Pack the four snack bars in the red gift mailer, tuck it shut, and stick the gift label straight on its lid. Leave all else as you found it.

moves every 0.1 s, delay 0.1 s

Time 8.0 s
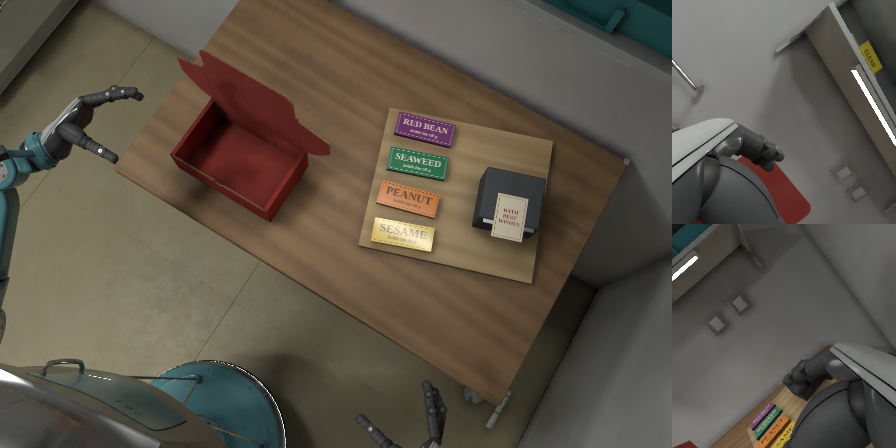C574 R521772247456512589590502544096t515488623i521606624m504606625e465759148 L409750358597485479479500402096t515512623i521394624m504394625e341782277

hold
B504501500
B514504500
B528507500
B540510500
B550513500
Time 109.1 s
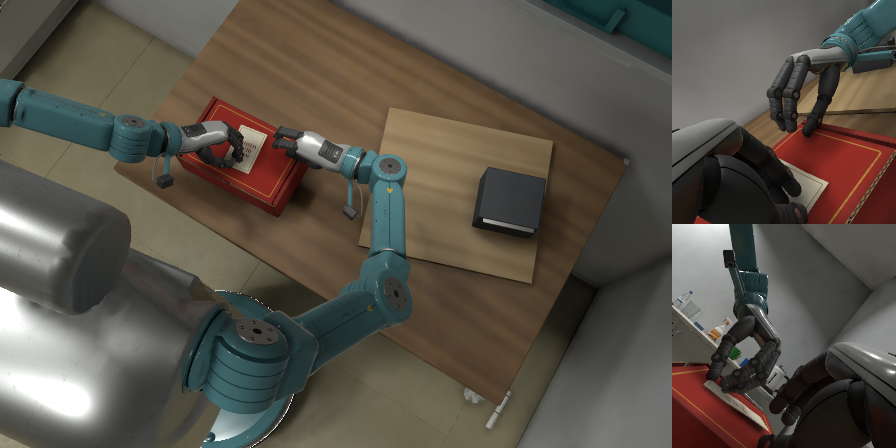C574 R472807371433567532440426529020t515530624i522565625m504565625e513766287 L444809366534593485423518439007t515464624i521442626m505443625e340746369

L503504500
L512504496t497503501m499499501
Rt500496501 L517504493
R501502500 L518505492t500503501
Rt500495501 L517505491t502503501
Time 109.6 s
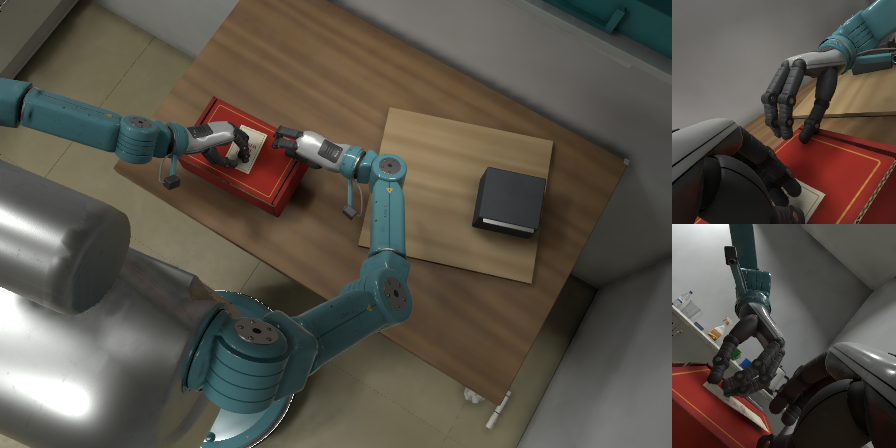C574 R471807371433567532440426529020t515530625i522565625m504565625e513766287 L450809364534593485423518438008t511464624i521442626m504442625e345748369

L516505499t503503501e517502501
L516505515t504503501e517495505
Rt500494500 L509505523t503502501
L496505519
L486505513
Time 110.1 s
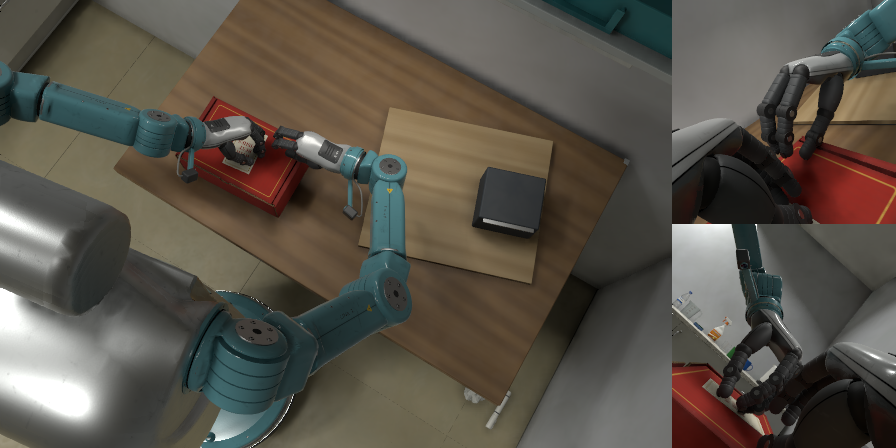C574 R472807371433567533440425529021t515530624i522565625m504565625e513766287 L455809369534593484423518439009t518466625i521442626m504443625e351746371

Rt500494501 L481505510t497500500m500498501
Rt500494501 L481505510
Rt500494501 L481505509t497501500
L488504514t496501500
L500504524
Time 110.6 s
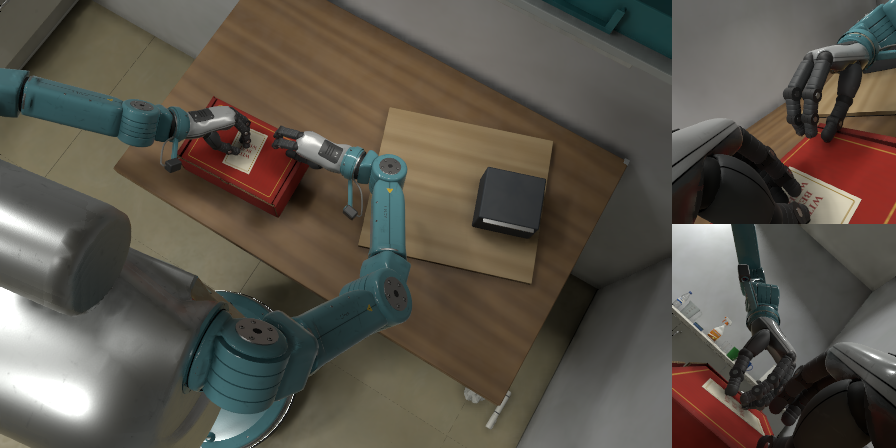C574 R471807371433567533440425529021t515529624i522565625m504565625e513766287 L447809374535593485423519439008t517465625i521442626m504442625e344744371

L511504523
Rt500494502 L515504510t496501500m500498501
L516505498
L516505493m500498501e516505500
L517505492m500499500
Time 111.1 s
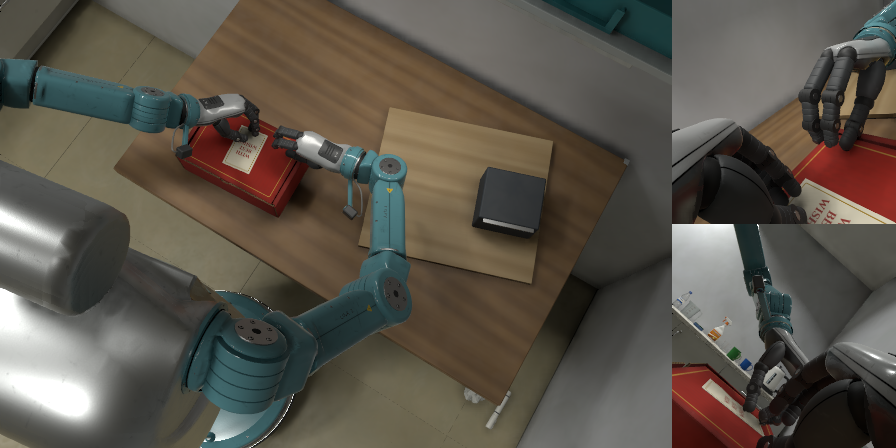C574 R471806370433567533440426529021t515529625i522565625m504565625e513766287 L454808378534593485423518438008t512464624i521442626m504441626e351742373

L517505492
L513505493t501502500m499500500
L507505496t502502501m500501500
hold
Rt499493501 Lt503502501
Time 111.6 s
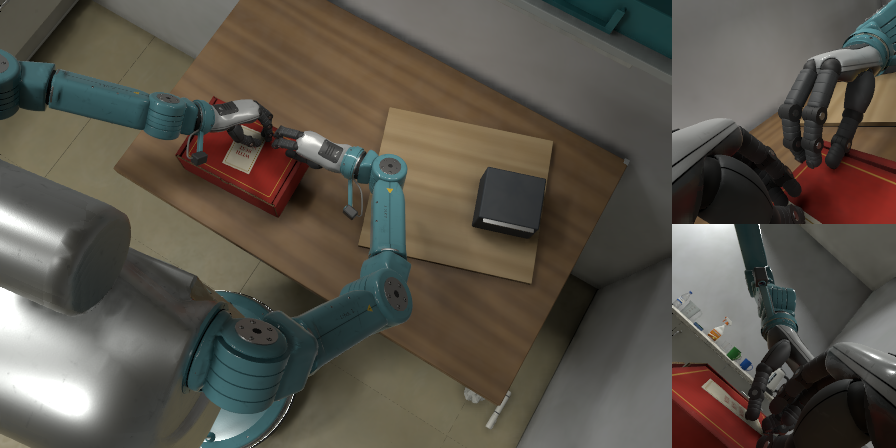C574 R472806371433567533440426529021t515529625i522565625m504565625e513766287 L459808376534593485423518438007t513464624i521442626m504442625e356743373

Lt503503501
R500498500 L501501498t503503501
R500491500 L500492498t503503501
R504482500t500488500i499505500m500505500 L496483503t502509500i500494500m500493500
R511474498t500490499i499510500m500511500 L487476510t500511500i500489500m500488500
R520469495500500500500t501489499i500515500m500516500 L476475518t499514500i500484500m500484500
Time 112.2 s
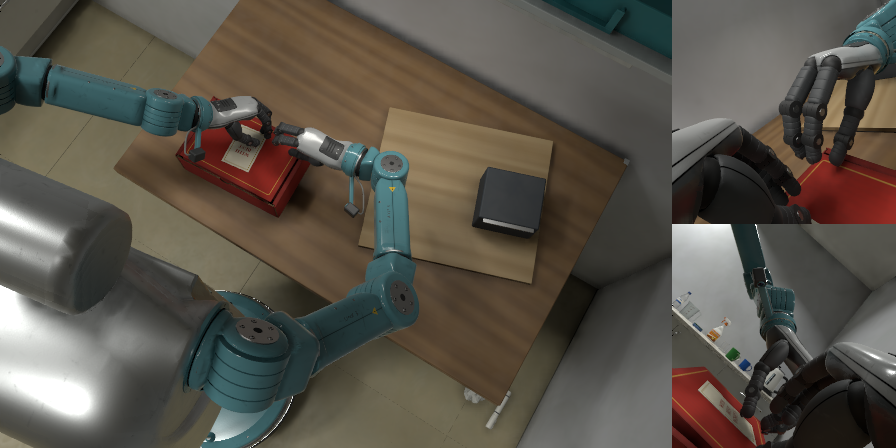C574 R474800370433567532440426529037t515518625i521570625m504570625e518763284 L457802378534593485423518438019t516471625i521437625m504436625e353739374

R530468493t500491499i500515500m500515500 L466477525t499516500i500482500m500483500e470468507
R534470493i500510500 L461478529t499516500i500484500m500484500e467464505
R532473493 L459478531e468463502
R522481495 L461480529m500495500e474463500
R510492498 L466482525e481465499
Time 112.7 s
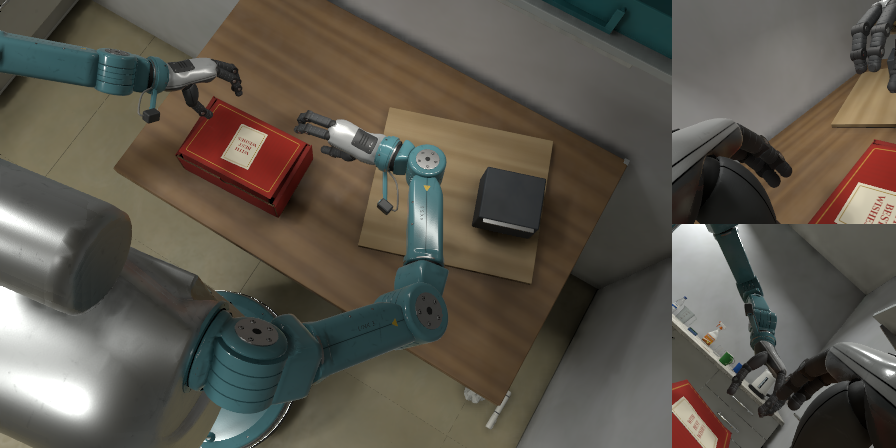C574 R489785367433567532440426530060t515509624i521584625m504584625e527756280 L437790393534593485423518438059t515490625i521417626m504416625e336721376

L477488518i500499500e489475499
L490495509
R500500500 L498499502
hold
hold
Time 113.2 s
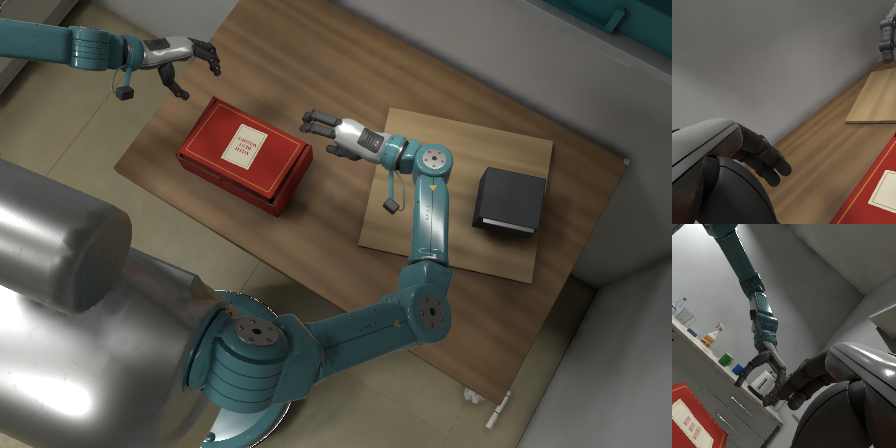C574 R489784367433567532440426529060t515509624i521584625m504584625e527756280 L431787397534593485423518438061t515491625i521416626m504416625e333714376

hold
L501506489498497500500
L501512478496493501500
L501516470495489502500
R500500500 L502518466494487502500
L503519465494487501500
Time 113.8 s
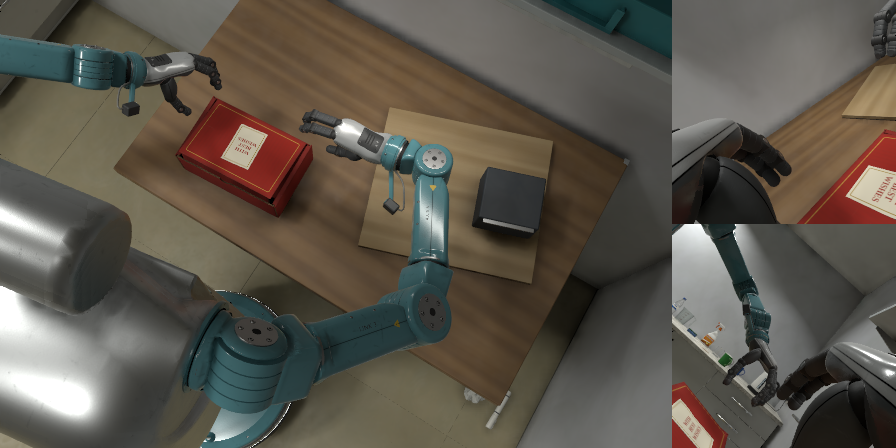C574 R489784367433567532440426530060t515509624i521584625m504584625e527756280 L432792387534592483431512429061t515491625i521416626m504416625e330728373

L503519468495489501500
L504520478497493500500
L504521488498497500500
L503518495e506510498
L501514498500500500500e505506499
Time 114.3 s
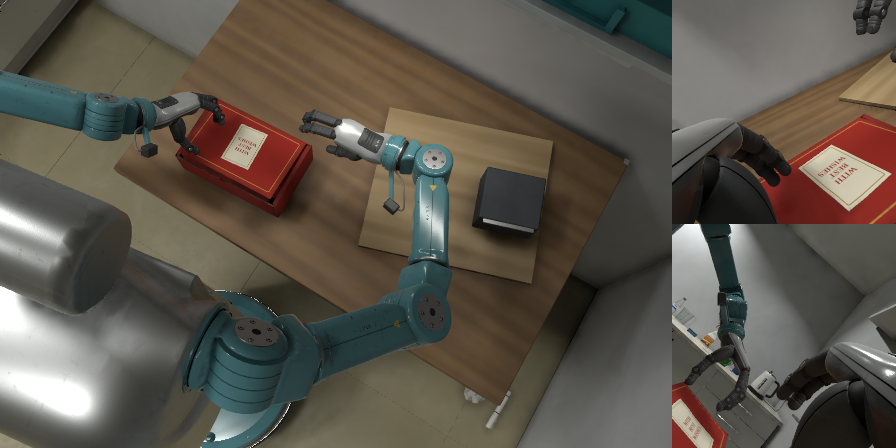C574 R489785367433567532440426530060t515509624i521584625m504584625e527756280 L434803375536592481441506419061t515491625i521416626m504416625e332739370

L500513500t500499500
L500513500
L500511500
L500509500t500499499
L500505500
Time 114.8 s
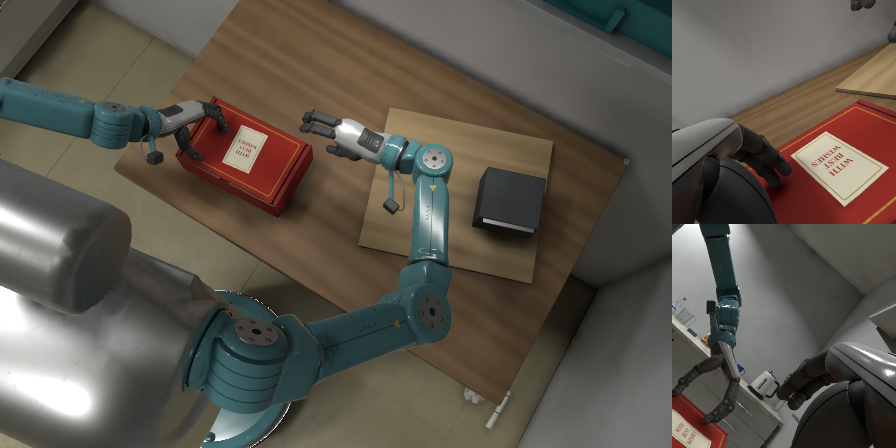C574 R489785367433567532440426529060t515509624i521584625m504584625e527756280 L434809375536592482441507419060t515491625i521416626m504416625e333742369

hold
Lm500498501
Lt500501501
Lm499498501
hold
Lm499497501
L500501500
L499499500
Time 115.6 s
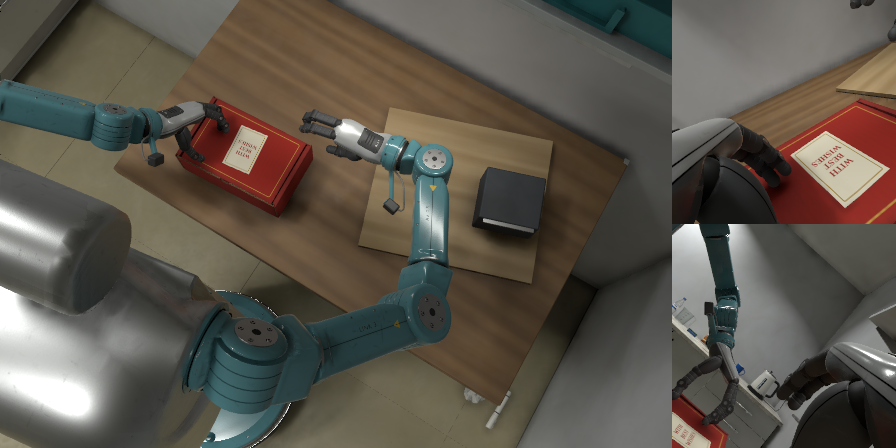C574 R489785367433567532440426529060t515509624i521584625m504584625e527756280 L434809375536592482442507419060t515491625i521416626m504417625e333743368

L499496500t500498500i500502500m500500501
L499490500t500494500i500504500m500502500
L499485500t501490499i500507499m500505499
L500483501t500501500i500498500m500499500
L500486501i500496500m500498500
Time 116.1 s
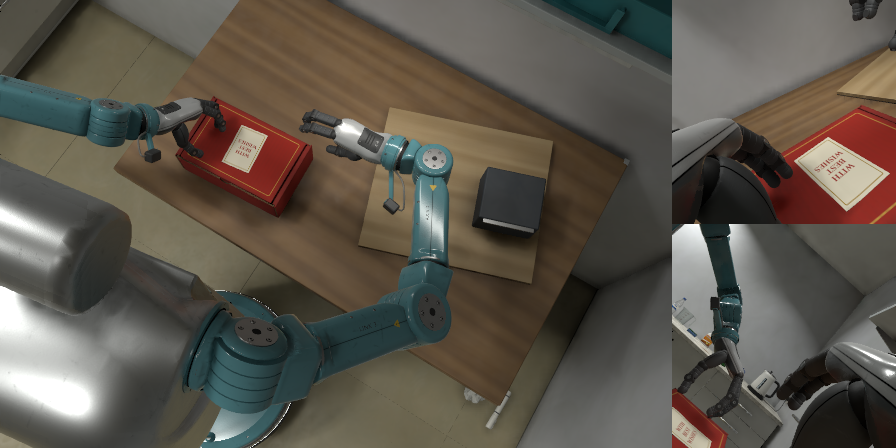C574 R489784367433567532440426529060t515509624i521584625m504584625e527756280 L434803375536592482442507419050t516484624i521421625m504418625e332739369

L499491501
L499497500
hold
hold
L510501500503497498500
L519502499507494496500e515518497
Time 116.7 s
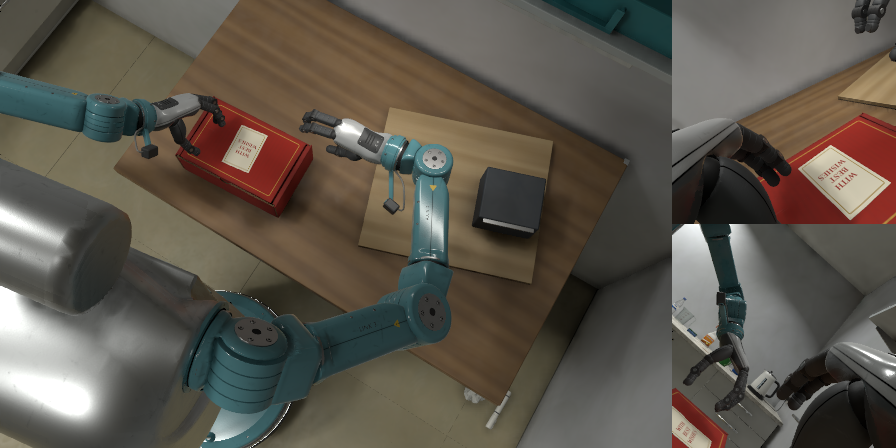C574 R489785367433567532440426530060t515509624i521584625m504584625e527756280 L434801375536592482442507419060t515490625i521416625m504416625e333740369

L525504498509492494500e520525495
L526504499509492493500
L519507499507494495500
L510509499504497497500
L504511499
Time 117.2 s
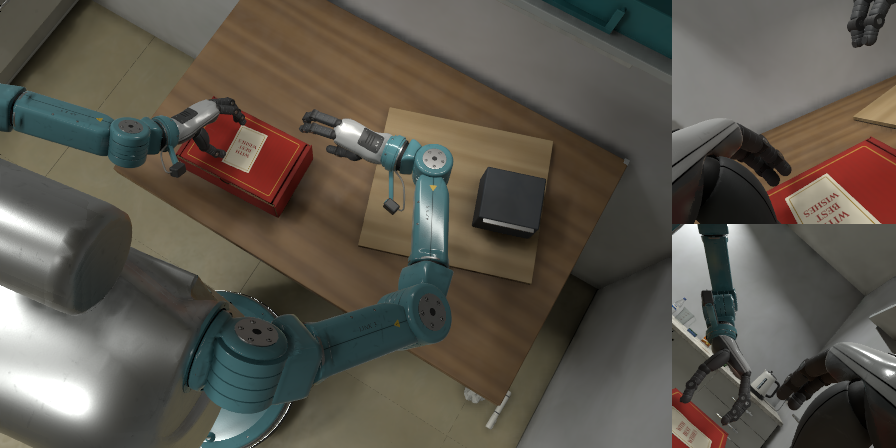C574 R489785367433567532440426530060t515509624i521584625m504584625e527756280 L445803376546589499453523415060t515490625i521416625m504415625e341751366

L502512499
L501511499
L501509499
L500507500t500501499
hold
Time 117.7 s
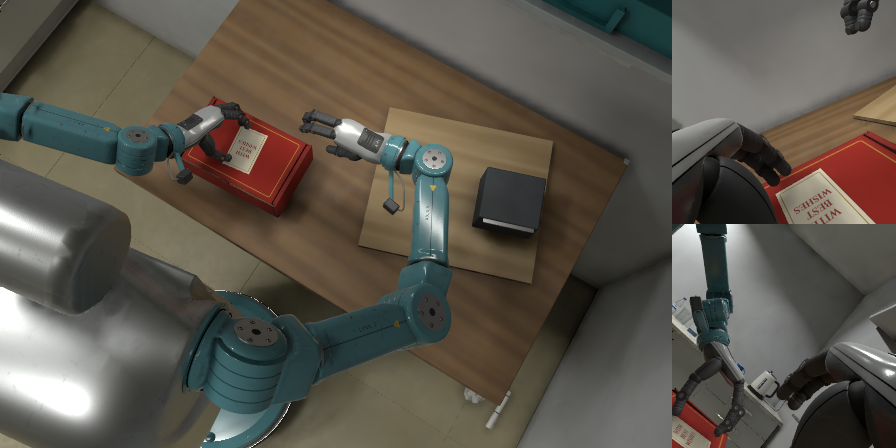C574 R489784367433567532440426529060t515509624i521584625m504584625e527756280 L446807375546589500454524415059t515489625i521416625m504415625e342753365

L501507500
Lt499502500
hold
Lt499502501
hold
Lt499503501
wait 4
L500506500
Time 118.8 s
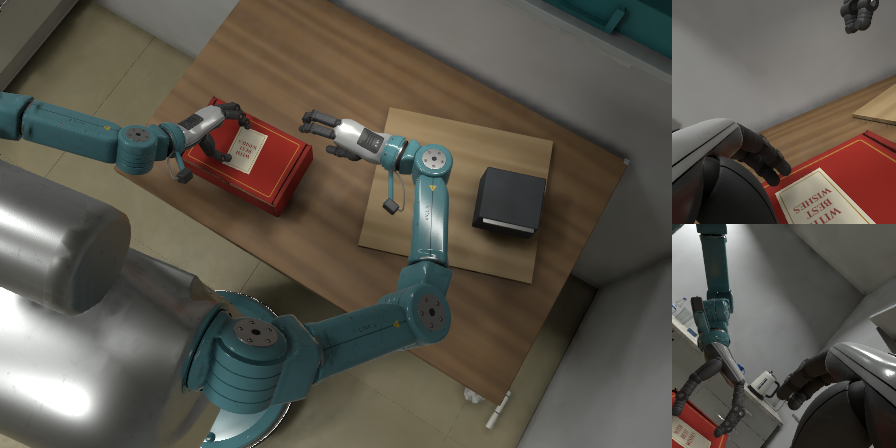C574 R489784367433567532440426529060t515509624i521584625m504584625e527756280 L446807375546589499453523415059t516490624i521416625m504415625e342753365

L500504500
L500503500t499504501
L500501499
L499498499t498503500
L498495500
L496489503
L495486503t501498500e495489505
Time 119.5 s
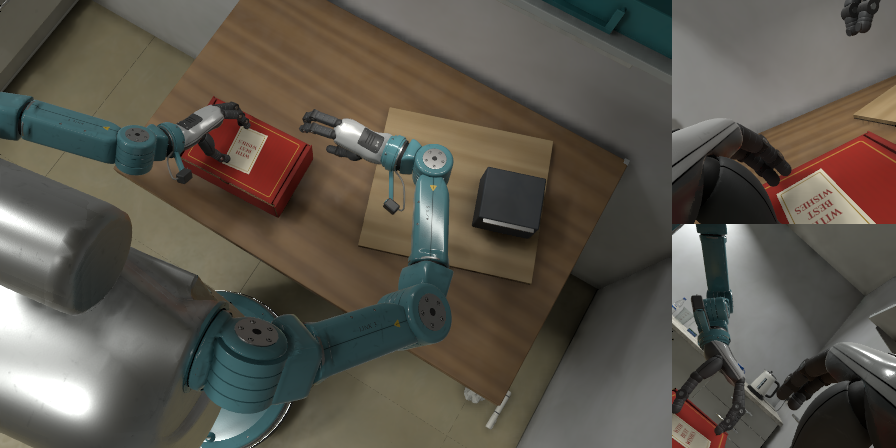C574 R489785367433567532440426530060t515509624i521584625m504584625e527756280 L446806375546589500454524415063t514493625i521416625m504415625e341752366

L495487503t501498500
L496490502t501498500
L498494501
hold
hold
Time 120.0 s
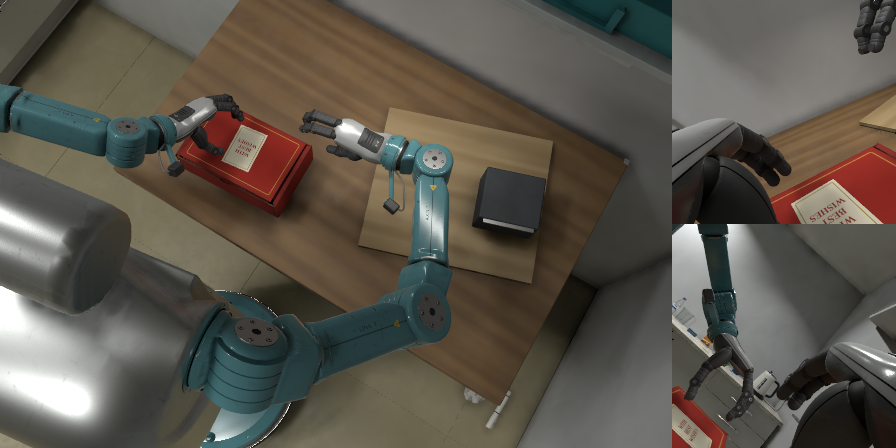C574 R489785367433567532440426530060t515509624i521584625m504584625e527756280 L444800376546589500454524415061t515491625i521416625m504415625e339749367

hold
L493502498
L485504494
L482507492
L483508492
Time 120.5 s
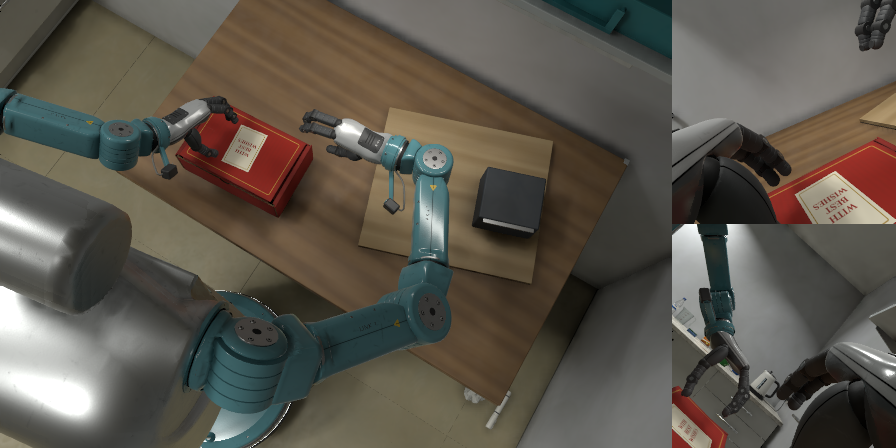C574 R489784367433567532440426529060t515509624i521584625m504584625e527756280 L439802374546589500454524415061t515491625i521416625m504415625e335749365

L490509495
L496510498
L499511500
L500511500
L500510500
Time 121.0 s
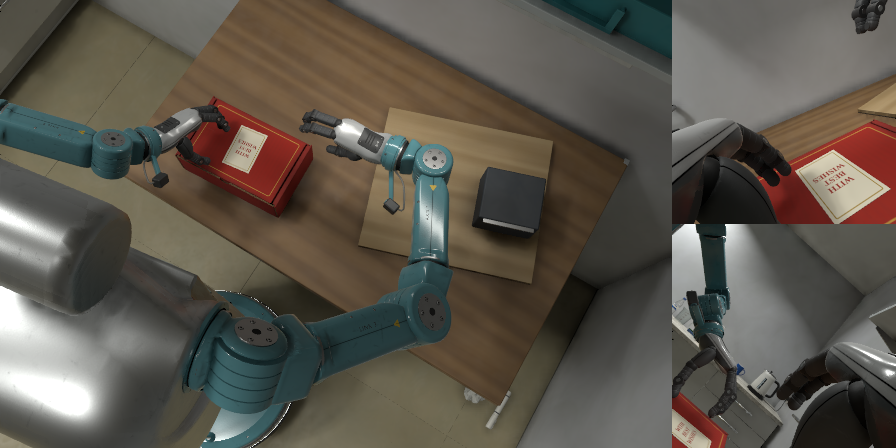C574 R489785367433567532440426530060t515509624i521584625m504584625e527756280 L436807373546589500454524415061t515491625i521416625m504415625e332751363

L500508500e503501501
Lt500499499e503500501
hold
hold
hold
Lt498501501
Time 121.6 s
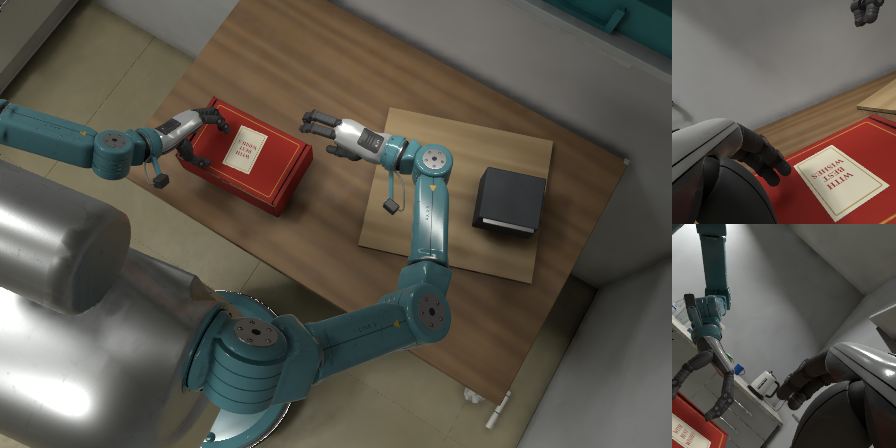C574 R489784367433567532440426529060t515509624i521584625m504584625e527756280 L436808373546589499453523415060t516490624i521416625m504415625e333751363

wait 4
L501503500t498501500
L501502500
L501501501t497501500
L500499501t498501500
L500498501
L499495501
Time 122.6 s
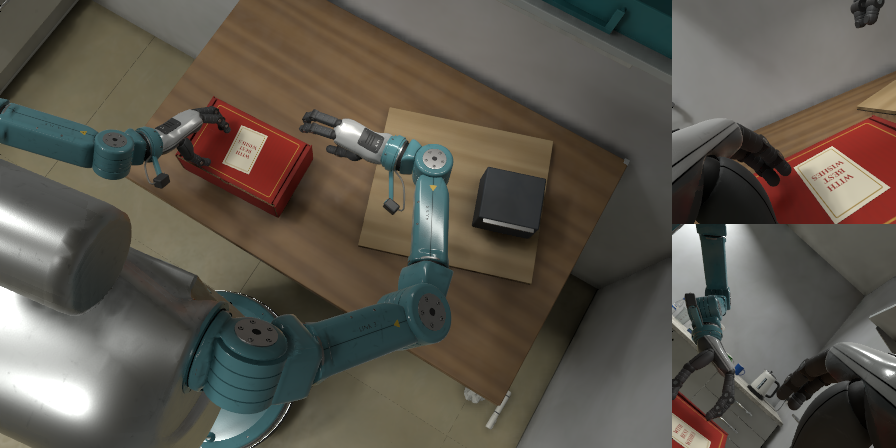C574 R489785367433567532440426530060t515509624i521584625m504584625e527756280 L436807373546589500454524415060t514491624i521416625m504415625e333751363

L498491501t501500500
L496488502
L495488503
L495488503
L496490502
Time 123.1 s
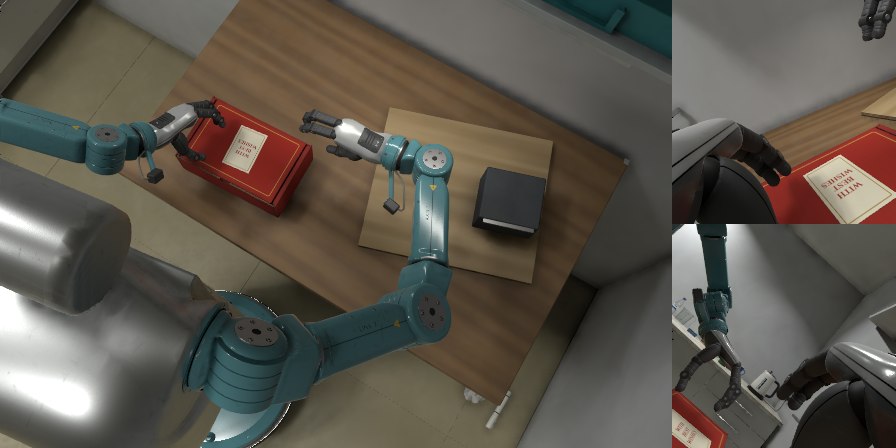C574 R489785367433567532440426530060t515509624i521584625m504584625e527755280 L434802374546589500454524415060t515491624i521416625m504415625e330748364

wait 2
L500500500
hold
L499499501
L495493503
L490486507
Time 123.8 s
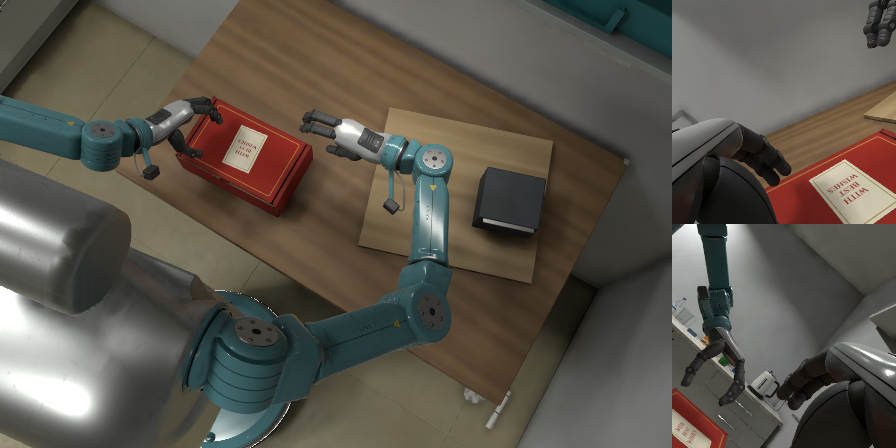C574 R489785367433567532440426530060t515509624i521584625m504584625e527756280 L433800375546589500454524415060t515491624i521416625m504415625e328746364

L483481514
L477479522e477474500
L472480530e474469498
L469482536
L471484534
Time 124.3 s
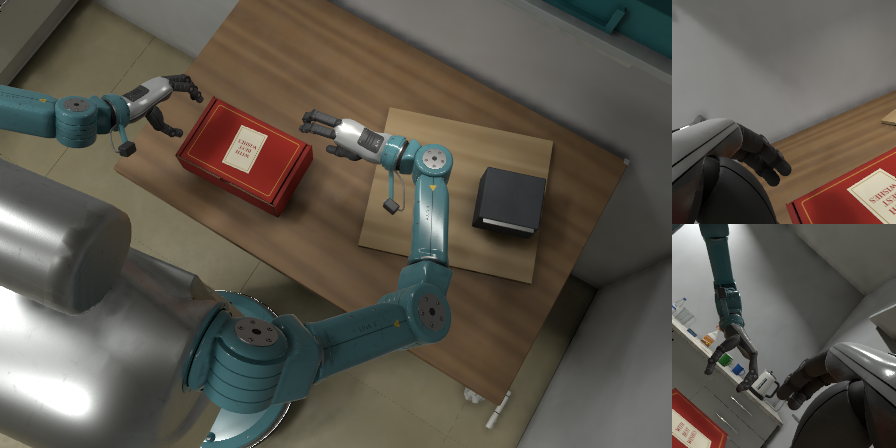C574 R489784367433567532440426529060t515509624i521584625m504584625e527755280 L422790386546589500454524415060t515491624i521416625m504415625e316732363

L477487527
L487492516
hold
hold
L500501500
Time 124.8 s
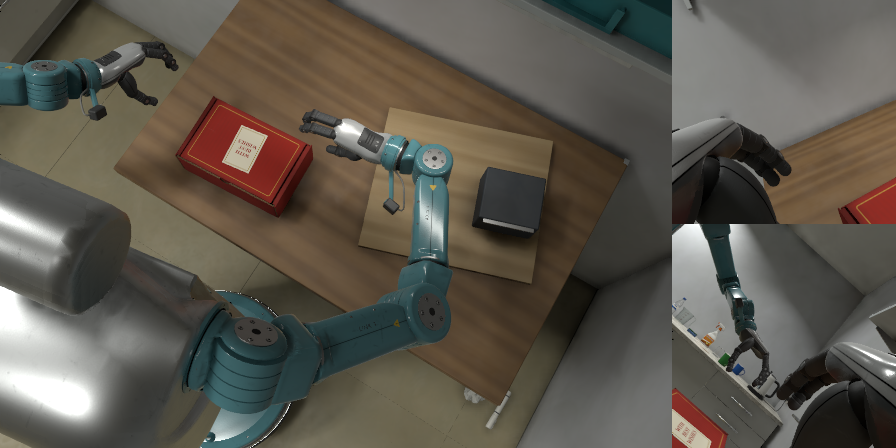C574 R489785367433567532440426530060t515509624i521584625m504584625e527756280 L414785396546589500454524415060t515491624i521416625m504415625e311727361

hold
hold
hold
hold
hold
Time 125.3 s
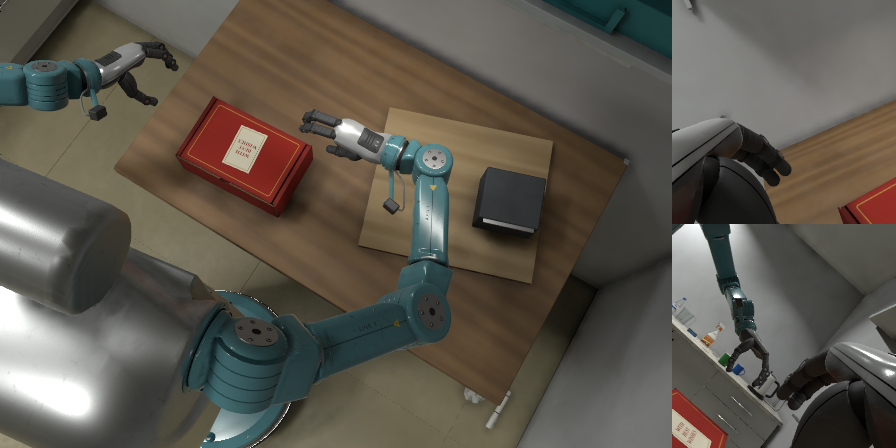C574 R489785367433567532440426530060t515509624i521584625m504584625e527755280 L413785396546589500454524415060t515491624i521416625m504415625e311727361

hold
hold
hold
hold
hold
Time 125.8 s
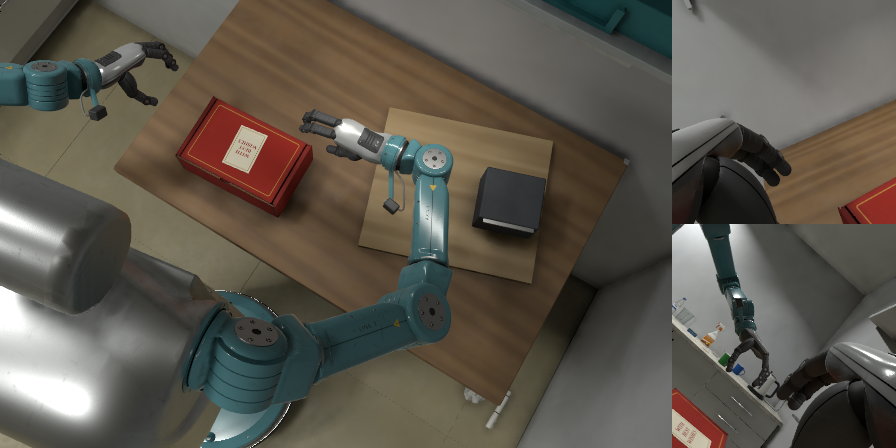C574 R489785367433567532440426530060t515509624i521584625m504584625e527755280 L413785396546589500454524415060t515491624i521416625m504415625e311727361

done
